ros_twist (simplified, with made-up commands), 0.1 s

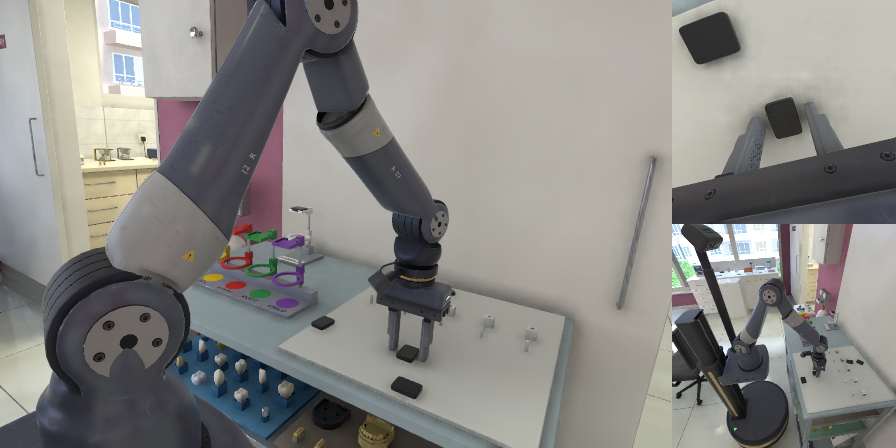R 461 -144 24, 0 0 -100, 0 100 0, 44. Base. Camera -121 -366 383, 81 53 -24, 55 -83 4

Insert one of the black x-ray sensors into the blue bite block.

twist: {linear: {x: 0.008, y: 0.005, z: 0.002}, angular: {x: 0.00, y: 0.00, z: 0.00}}
gripper: {position: 0.004}
cmd_vel: {linear: {x: 0.000, y: 0.000}, angular: {z: 0.00}}
